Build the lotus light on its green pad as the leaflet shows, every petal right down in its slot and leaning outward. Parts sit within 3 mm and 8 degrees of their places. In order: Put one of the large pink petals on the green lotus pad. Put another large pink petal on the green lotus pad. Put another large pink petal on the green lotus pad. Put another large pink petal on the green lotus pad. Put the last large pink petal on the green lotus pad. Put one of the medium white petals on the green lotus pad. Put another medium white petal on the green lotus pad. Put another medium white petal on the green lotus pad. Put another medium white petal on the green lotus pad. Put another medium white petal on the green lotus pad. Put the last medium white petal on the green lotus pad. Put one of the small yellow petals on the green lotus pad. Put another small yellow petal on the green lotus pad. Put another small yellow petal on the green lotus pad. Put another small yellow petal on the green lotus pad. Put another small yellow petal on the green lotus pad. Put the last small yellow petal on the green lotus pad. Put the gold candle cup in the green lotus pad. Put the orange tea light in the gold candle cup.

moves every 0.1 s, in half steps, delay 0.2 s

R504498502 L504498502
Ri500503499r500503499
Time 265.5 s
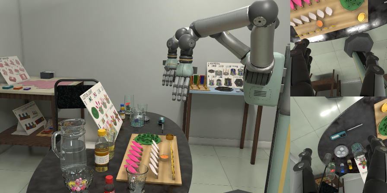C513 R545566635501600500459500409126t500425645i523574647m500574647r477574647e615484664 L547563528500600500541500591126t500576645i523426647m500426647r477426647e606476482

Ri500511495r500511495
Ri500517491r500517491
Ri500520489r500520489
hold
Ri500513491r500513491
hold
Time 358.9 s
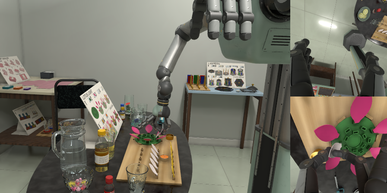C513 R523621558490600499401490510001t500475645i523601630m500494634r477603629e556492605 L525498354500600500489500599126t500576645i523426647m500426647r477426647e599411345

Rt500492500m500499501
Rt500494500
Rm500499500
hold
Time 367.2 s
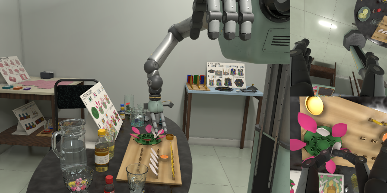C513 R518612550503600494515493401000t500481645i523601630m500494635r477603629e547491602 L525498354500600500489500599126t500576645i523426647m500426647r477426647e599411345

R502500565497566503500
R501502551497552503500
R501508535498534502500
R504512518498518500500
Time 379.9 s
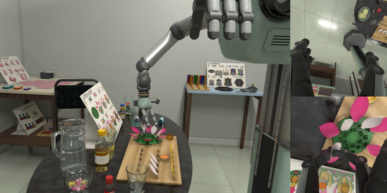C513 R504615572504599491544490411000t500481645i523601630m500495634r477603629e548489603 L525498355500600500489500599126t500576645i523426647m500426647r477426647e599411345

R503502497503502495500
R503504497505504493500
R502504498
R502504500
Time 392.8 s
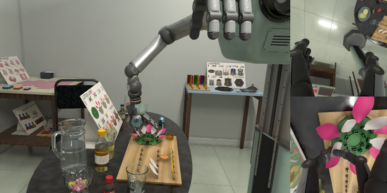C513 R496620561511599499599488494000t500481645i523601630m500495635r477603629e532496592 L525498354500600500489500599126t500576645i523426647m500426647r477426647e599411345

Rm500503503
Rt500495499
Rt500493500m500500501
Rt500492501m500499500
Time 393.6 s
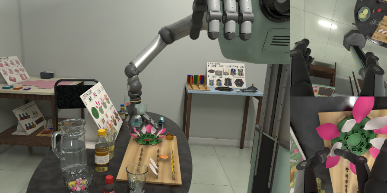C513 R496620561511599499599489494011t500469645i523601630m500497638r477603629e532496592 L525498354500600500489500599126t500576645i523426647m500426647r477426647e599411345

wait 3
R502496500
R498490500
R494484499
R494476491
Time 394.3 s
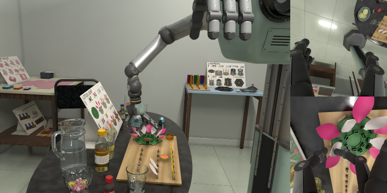C513 R496620561511599499599488494014t500464645i523601630m500496638r477603629e532496592 L525498354500600500489500599126t500576645i523426647m500426647r477426647e599411345

R495472477
R504474450e481494488
R512480422500502498500e471498478
R520488393
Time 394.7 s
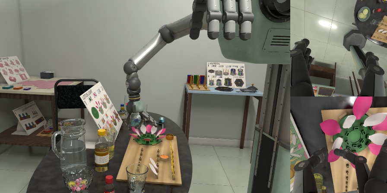C513 R494615558511599499599489494014t500464645i523601630m500496638r477603629e531494592 L525498355500600500489500599126t500576645i523426647m500426647r477426647e599411345

R526494374500502498500
R529500367501502496500
R529500367
R529498367500500498500
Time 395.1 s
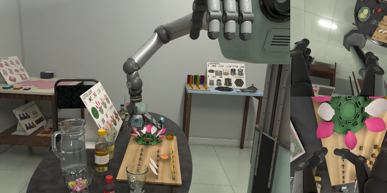C513 R498612536513599498599487493014t500464645i523601630m500496638r477603629e524496585 L525498354500600500489500599126t500576645i523426647m500426647r477426647e599411345

R531498367500502498500
R529500369500502498500e453530404
R528500371499502496500
R525500388
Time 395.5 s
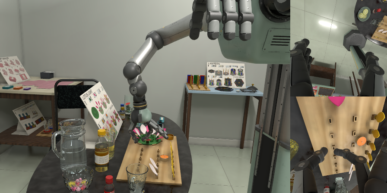C513 R504612507515599499599485491014t500464645i523601630m500496638r477603629e514504568 L525498354500600500489500599126t500576645i523426647m500426647r477426647e599411345

R524502409
R519506443
R514510470
R508510490
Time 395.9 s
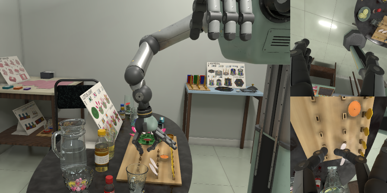C513 R510613482517599499598483491014t500464645i523601630m500496638r477603629e507510549 L525498354500600500489500599126t500576645i523426647m500426647r477426647e599411345

R506506499
R504502501
R502500502500500498500
hold
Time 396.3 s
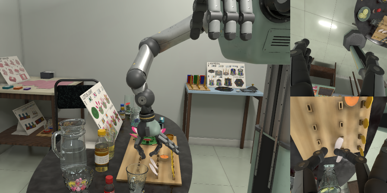C513 R512615478517599499598483491014t500464645i523601630m500496638r477603629e507512545 L525498354500600500489500599126t500576645i523426647m500426647r477426647e599411345

R502500502500500500500
hold
R511510502
R517520503
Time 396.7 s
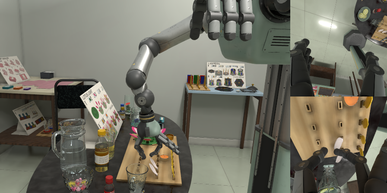C513 R512615478517598499598482490014t500464645i523601630m500496638r477603629e507512544 L525498354500600500489500599126t500576645i523426647m500426647r477426647e599411345

R519524502
R515520501
R509514502
R502508502
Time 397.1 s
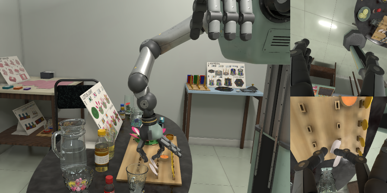C513 R514619478518598499598482491014t500464645i523601630m500496638r477603629e508514544 L525498354500600500489500599126t500576645i523426647m500426647r477426647e599411345

hold
R502500502
hold
hold
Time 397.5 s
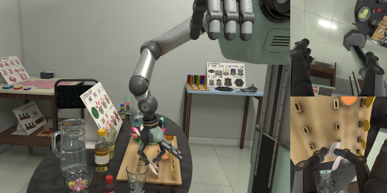C513 R515621478517598499598483490014t500464645i523601630m500496638r477603629e509516543 L525498354500600500489500599126t500576645i523426647m500426647r477426647e599411345

hold
hold
hold
R501500504
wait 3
Rt500507500m500497497
hold
Rm500497497
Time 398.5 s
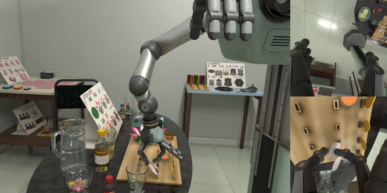C513 R515621478517598499598483490014t500465645i523601630m500496638r477603629e509516544 L525498354500600500489500599126t500576645i523426647m500426647r477426647e599411345

Rt500507500m500497497
Rt500507500
Rt500507500
Rt500507500
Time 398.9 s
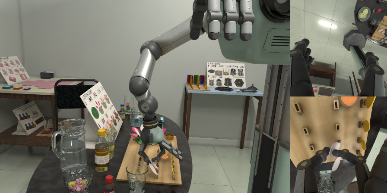C513 R515621478517598499598483490003t500472645i523601630m500493634r477603629e509516544 L525498354500600500489500599126t500576645i523426647m500426647r477426647e599411345

hold
Rt500506499
Rt500508499m500499499
Rt500509498m500498498
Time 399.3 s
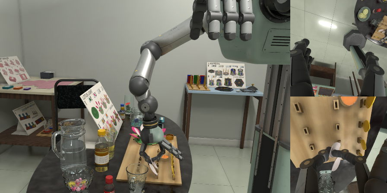C513 R515621478517598499598483490000t500477646i523601630m500492633r477603629e509516544 L525498354500600500489500599126t500576645i523426647m500426647r477426647e599411345

Rt500510497m500496497
R502498502t500510497
R502494502t500509497
R502486502
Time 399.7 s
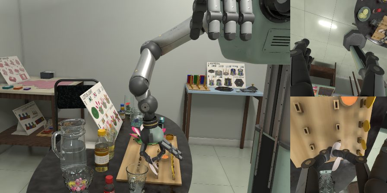C513 R515621478517598499598483490000t500480645i523601630m500494634r477603629e509516544 L525498354500600500489500599126t500576645i523426647m500426647r477426647e599411345

R500480502
R501474506
R499464516500496500500
R496456531498488502500
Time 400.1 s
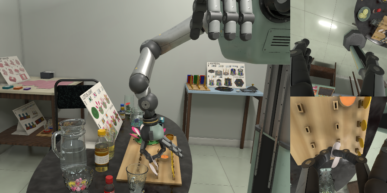C513 R515618478517598499598483490000t500481645i523601630m500494634r477603629e508515544 L525498354500600500489500599126t500576645i523426647m500426647r477426647e599411345

R490454559498474502500
R486456587497462503500
R481468612497452505500e514446587
R478484629497444505500e525446591
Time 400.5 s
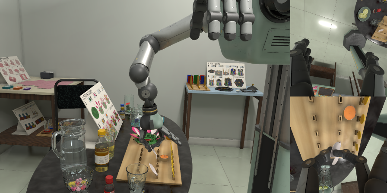C513 R513609487516599500599484505000t500481645i523601630m500494634r477603629e507509552 L525498354500600500489500599126t500576645i523426647m500426647r477426647e599411345

R478494636497442505500
R478498636499440504500
R479502633501440504500
R476508630501442504500
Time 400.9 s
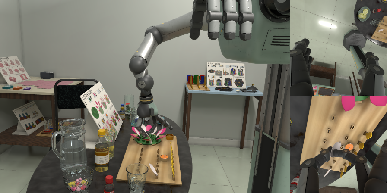C513 R508606515511599503589488544000t500481645i523601630m500494634r477603629e513498572 L525498354500600500489500599126t500576645i523426647m500426647r477426647e599411345

R481520614500450502500
R485532593500460502500
R491532563500472502500
R495528536500482500500
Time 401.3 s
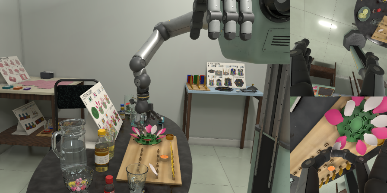C513 R503609542507600506565490576000t500481645i523601630m500494634r477603629e525491587 L525498354500600500489500599126t500576645i523426647m500426647r477426647e599411345

R499518513
R500510502
R502504498500500502500
hold
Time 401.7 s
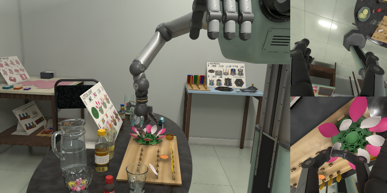C513 R502615549507600507556491582000t500481645i523601630m500494634r477603629e528492590 L525498354500600500489500599126t500576645i523426647m500426647r477426647e599411345

hold
hold
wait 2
R502498500
hold
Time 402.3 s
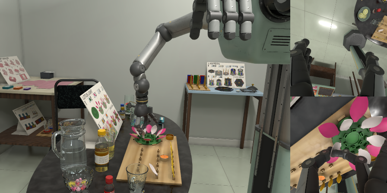C513 R502615548506600507556491582000t500481645i523601630m500494634r477603629e528493590 L525498354500600500489500599126t500576645i523426647m500426647r477426647e599411345

R502498500
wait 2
R502502500
R502504502502502502500
R502506502
R502504500
R502506500
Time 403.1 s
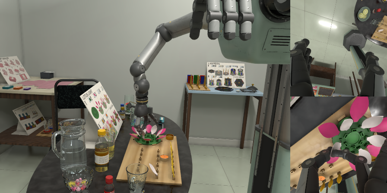C513 R502616548506600508556491582000t500481645i523601630m500494634r477603629e527493589 L525498354500600500489500599126t500576645i523426647m500426647r477426647e599411345

R502508502
R502510502
R500510500
R500510500
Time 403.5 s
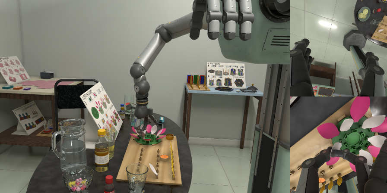C513 R502618548505600508557490582000t500481645i523601630m500494634r477603629e527494589 L525498354500600500489500599126t500576645i523426647m500426647r477426647e599411345

R502510500e492502491
hold
hold
hold
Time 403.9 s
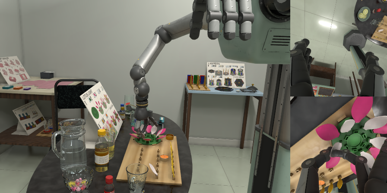C513 R502620549506600508557490582000t500481645i523601630m500494634r477603629e526495587 L525498354500600500489500599126t500576645i523426647m500426647r477426647e599411345

hold
Rt500494500m500502502
Rt500495499
Rm500503503
Rt500495499
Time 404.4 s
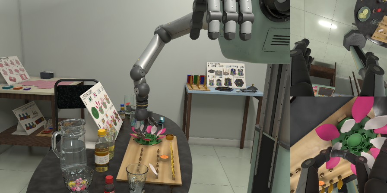C513 R502620548505600508557490582000t500479645i523601630m500495634r477603629e526495587 L525498354500600500489500599126t500576645i523426647m500426647r477426647e599411345

Rt500493500m500500501
Rt500492501
Rt500491501
Rt500492500
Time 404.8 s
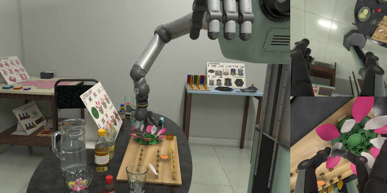C513 R502620548505600508557490582006t500473645i523601630m500497637r477603629e526495587 L525498354500600500489500599126t500576645i523426647m500426647r477426647e599411345

Rm500500501
hold
hold
hold
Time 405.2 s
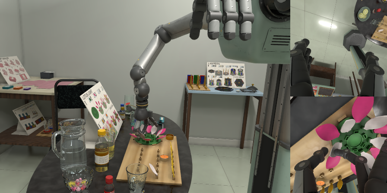C513 R502620548505600508557490582014t500465645i523601630m500497637r477603629e526495587 L525498354500600500489500599126t500576645i523426647m500426647r477426647e599411345

R502496500
R500490498
R497482495
R496474491
R495468485500502500500
R498472472500508500500
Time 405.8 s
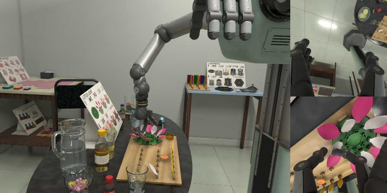C513 R502618548505600508557490582015t500464645i523601630m500497638r477603629e526494588 L525498354500600500489500599126t500576645i523426647m500426647r477426647e599411345

R502480453500516500500
R510490422498530498500
R513496395498540498500
R516500372499548496500e447534425
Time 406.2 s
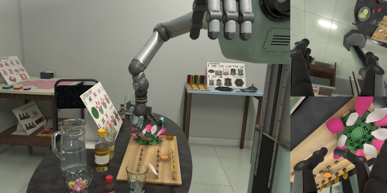C513 R501613541506600508562491578015t500464645i523601630m500497638r477603629e524493586 L525498355500600500489500599126t500576645i523426647m500426647r477426647e599411345

R518500361499552496500e444534412
R516498355499554496500e451540404
R517498359501554496500
R518500361501556496500
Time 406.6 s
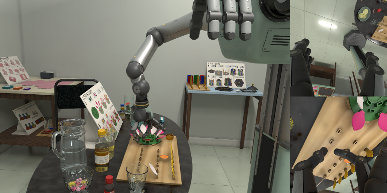C513 R504613515510599504584489553015t500464645i523601630m500497638r477603629e514500571 L525498354500600500489500599126t500576645i523426647m500426647r477426647e599411345

R516500364501554496500
R517500380501546496500
R515500399499540496500
R512506432500528498500
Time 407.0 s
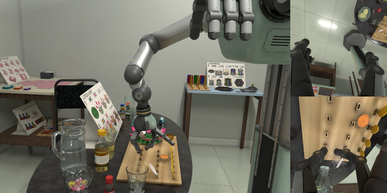C513 R507613484515599500598485514015t500464645i523601630m500497638r477603629e507509549 L525498354500600500489500599126t500576645i523426647m500426647r477426647e599411345

R511510463500516498500
R509510486
R506508499
R505504503
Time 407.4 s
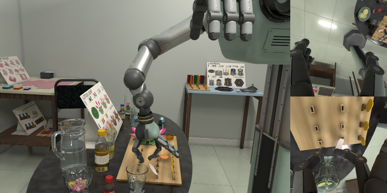C513 R510614467517599498598483492015t500464645i523601630m500497638r477603629e506514536 L525498354500600500489500599126t500576645i523426647m500426647r477426647e599411345

hold
R502498502
hold
hold
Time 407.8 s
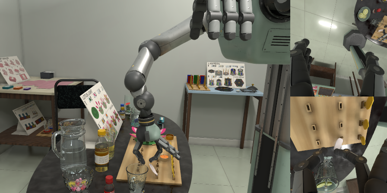C513 R511615467517598497598483492015t500464645i523601630m500497638r477603629e507515535 L525498354500600500489500599126t500576645i523426647m500426647r477426647e599411345

hold
R501498504
hold
hold
hold
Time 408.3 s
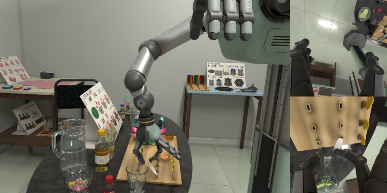C513 R511615467517599497598483492015t500464645i523601630m500497638r477603629e507515536 L525498354500600500489500599126t500576645i523426647m500426647r477426647e599411345

R510510500502502500500
R516522499504502499500
R518524500
R515520501
R509514502
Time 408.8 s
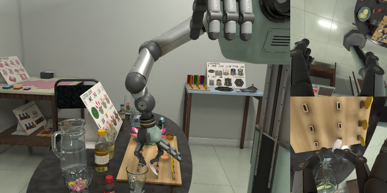C513 R512618466518598498598482491015t500464645i523601630m500497638r477603629e507517534 L525498354500600500489500599126t500576645i523426647m500426647r477426647e599411345

R502508502
R500504502
hold
hold
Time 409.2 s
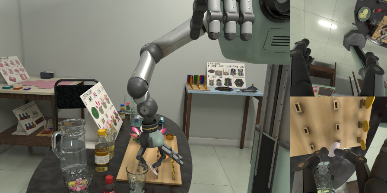C513 R514621466517598499598483491015t500464645i523601630m500497638r477603629e508518533 L525498354500600500489500599126t500576645i523426647m500426647r477426647e599411345

hold
Rt500506501m500496497
hold
Rt500506500
Rt500507500m500498498
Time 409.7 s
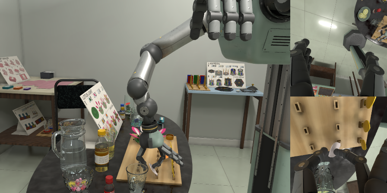C513 R514621466517598499598483491012t500466645i523601630m500495637r477603629e508519533 L525498354500600500489500599126t500576645i523426647m500426647r477426647e599411345

Rt500507500m500499498
Rt500507500m500499498
Rt500507500
Rt500506499
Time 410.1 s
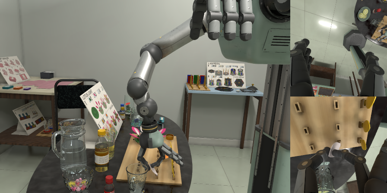C513 R514621466517598499598483491001t500473645i523601630m500492634r477603629e508519533 L525498354500600500489500599126t500576645i523426647m500426647r477426647e599411345

Rt500505500
Rt500508499
Rt500508499m500498499
Rt500510497m500497498
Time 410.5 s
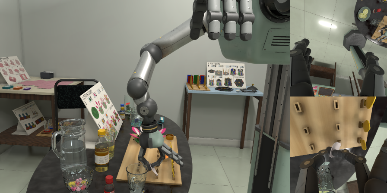C513 R514621466517598499598483491000t500478645i523601630m500493633r477603629e508519533 L525498354500600500489500599126t500576645i523426647m500426647r477426647e599411345

R502498502t500510497m500496498
R502494502t500509497m500495497
R502486502t500508497
R502480502
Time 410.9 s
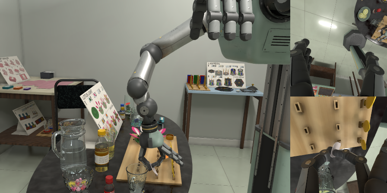C513 R514621466517598499598483491000t500480646i523601630m500494634r477603629e508518533 L525498354500600500489500599126t500576645i523426647m500426647r477426647e599411345

R501474504
R501466514500492502500e488476511
R501460526498482502500e479458519
R504460546497466503500e479448535
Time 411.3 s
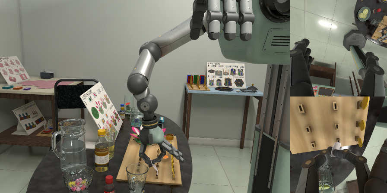C513 R514616467517599499598483492000t500480645i523601630m500494634r477603629e508517534 L525498354500600500489500599126t500576645i523426647m500426647r477426647e599411345

R503464571495448505500e486448558
R503478593493432506500
R504490605495424505500
R505496611495420505500
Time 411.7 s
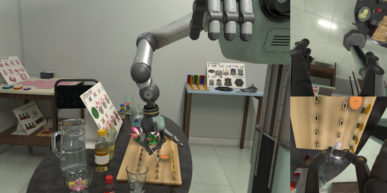C513 R514608479514599501596487523000t500481645i523601630m500494634r477603629e504507543 L525498354500600500489500599126t500576645i523426647m500426647r477426647e599411345

R505498611495418505500
R505500611497416505500e535472589
R505500609499416504500
R505498609501418504500
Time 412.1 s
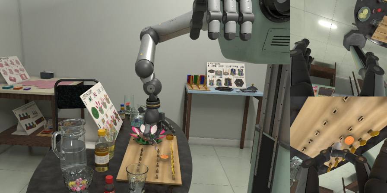C513 R515608503508600503566492575000t500481645i523601630m500494634r477603629e508499562 L525498354500600500489500599126t500576645i523426647m500426647r477426647e599411345

R503498612501418504500
R504500607503418503500
R504502605503420503500
R503512593504430501500
